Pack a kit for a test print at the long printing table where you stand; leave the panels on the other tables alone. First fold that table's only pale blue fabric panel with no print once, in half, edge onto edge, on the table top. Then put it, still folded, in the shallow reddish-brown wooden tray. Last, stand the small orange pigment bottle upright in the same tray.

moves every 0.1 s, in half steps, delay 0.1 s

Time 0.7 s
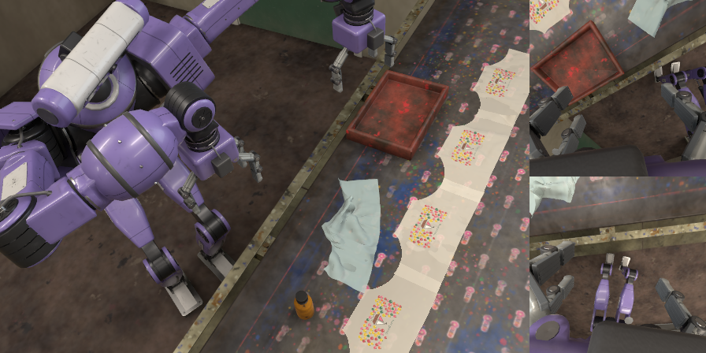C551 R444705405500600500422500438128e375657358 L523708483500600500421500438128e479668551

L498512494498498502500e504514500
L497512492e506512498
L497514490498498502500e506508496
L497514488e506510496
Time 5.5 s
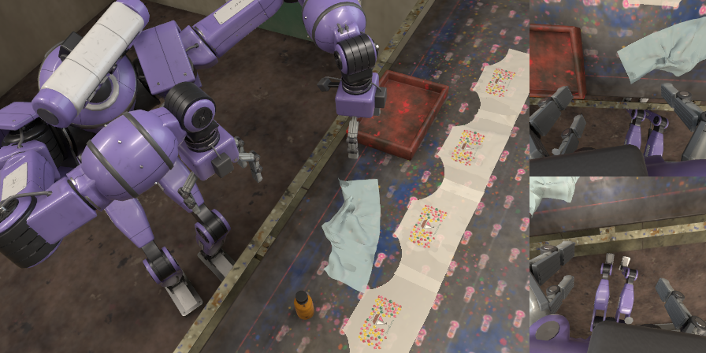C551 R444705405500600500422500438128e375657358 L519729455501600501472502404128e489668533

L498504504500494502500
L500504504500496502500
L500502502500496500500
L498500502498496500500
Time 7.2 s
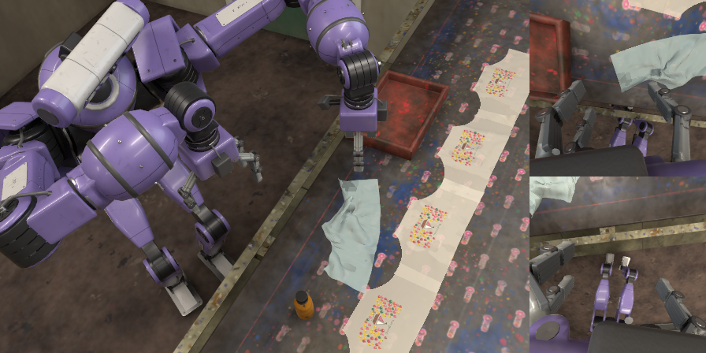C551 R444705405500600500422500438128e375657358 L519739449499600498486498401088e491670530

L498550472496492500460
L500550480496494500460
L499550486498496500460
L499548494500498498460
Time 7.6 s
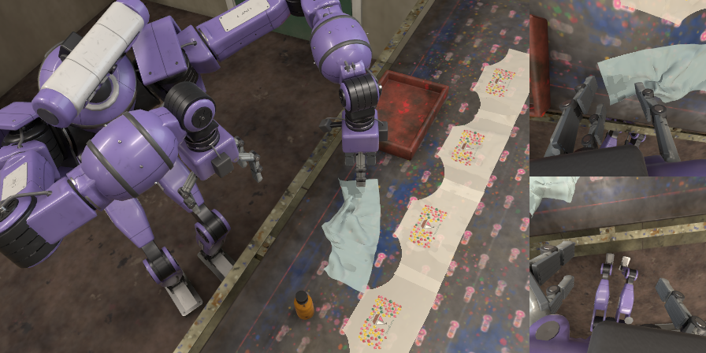C551 R444705405500600500422500438128e375657358 L519751443499600495492495400048e494673526

L500546498498500498476
L500546500
L500538500
L500532500
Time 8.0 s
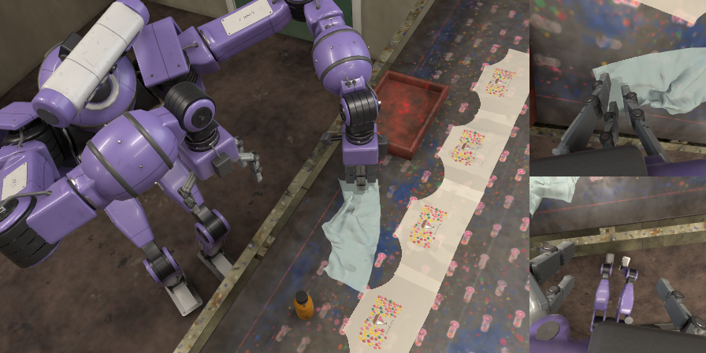C551 R444705405500600500422500438128e375657358 L519761443499600495492495400014e495676524

L500524500
L500520502500502500500
L508510505500506500500
L517506509500512500500
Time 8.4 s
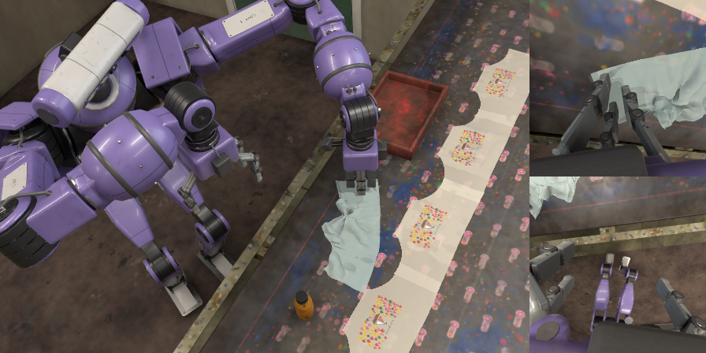C551 R444705405500600500422500438128e375657358 L519766443499600495491495401014e495678523

L525506512500516500500
L529506514500518500500
L531506515500520500500
L529506514500520500500
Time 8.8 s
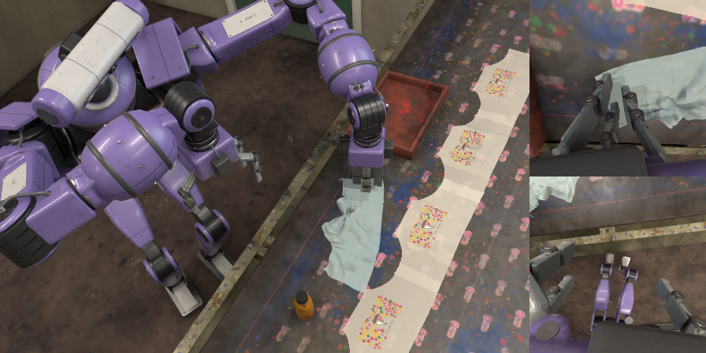C551 R444705405500600500422500438128e375657358 L523766445498600494479494402013e495678523

L529504512500518500500
L529504512502518500500
L527504510502518498500
L525504510500516498500
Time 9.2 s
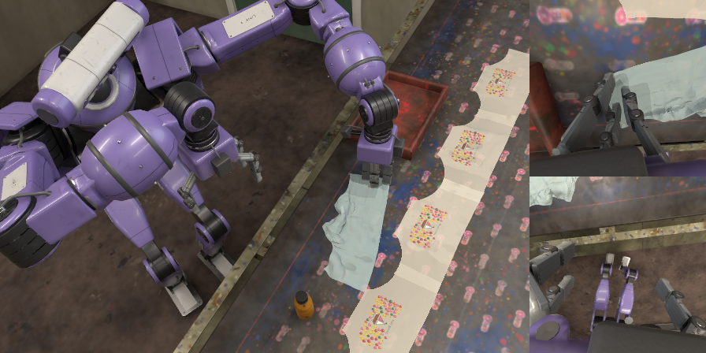C551 R444705405500600500422500438128e375657358 L529766447497600495466495406012e496678523

L517504509500510500500
hold
hold
L502504502
hold
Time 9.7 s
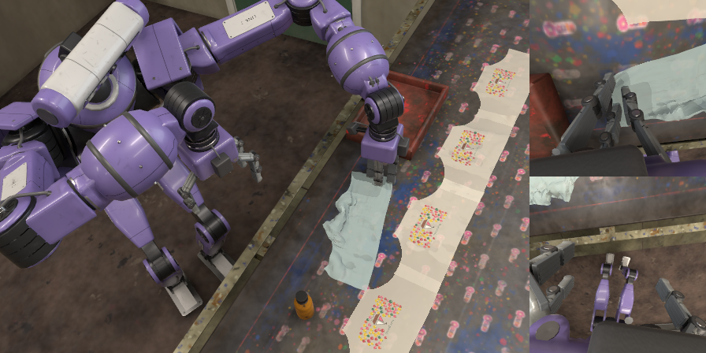C551 R444705405500600500422500438128e375657358 L531766448497600495460494409012e496679523

R500500498 L502500502
R489504491 L502488502
R476506482 L500472498502500498506
R457510465 L493446485504500498500
R438512453 L488428471506500498513
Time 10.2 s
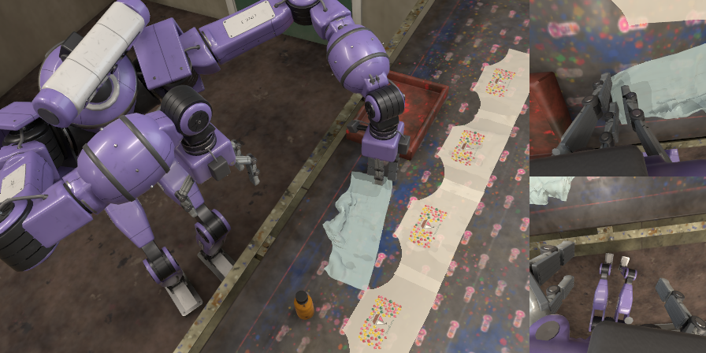C551 R442706403500600500422500438128e372658356 L532763448498600496460495408014e495678523

R429516444e415512467 L478430450506502498500e509492467
R425518442e409512472 L470444430506502498507
R425518440e406516476 L463468415504504500500
R425518440e402518480 L458490409502504500505
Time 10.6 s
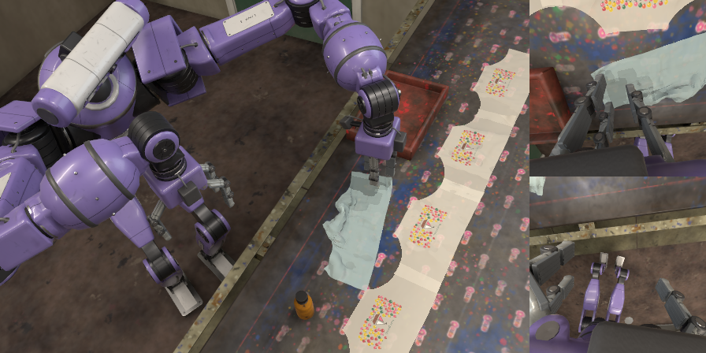C551 R427709391501600500422501438128e355661349 L527749438500600500459499409031e497677516

R425516440e405516488 L458498405500504500500
R425516442e405516494 L458498403498504500504
R427516444e410512502 L458500405500504500500
R436514449 L458500405500504500503
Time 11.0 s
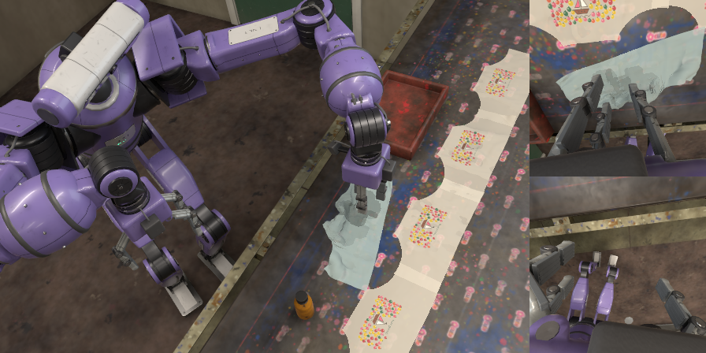C551 R410713378501600500422501438128e333665346 L518747417499600500456500410041e501681500

R451512462 L458504405
R470508476 L460508407498502500500
R487504489 L461516413498502500500
L465524421e486512427
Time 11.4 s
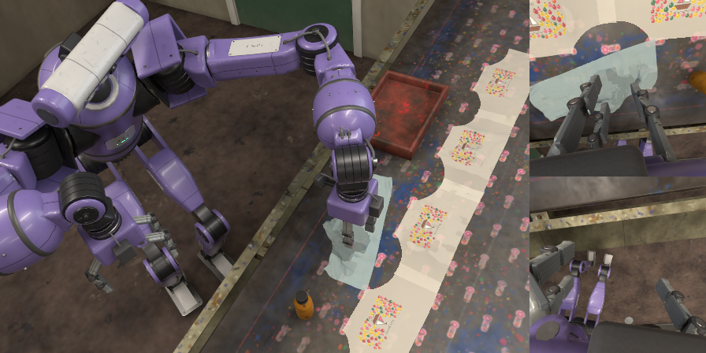C551 R400715370501600500422501438128e318667347 L510748399499600501455500411044e501685480

R500500500 L475524442
L483518463
L493510485
L498502496
